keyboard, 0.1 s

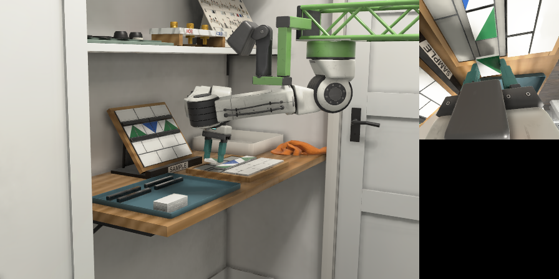R 17 367 1863, -12 99 -5, 85 7 -53, 48. Base. Camera 438, 0 16 99, 100 -1 0

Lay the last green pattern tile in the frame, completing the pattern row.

> d1 f5 w3 x10
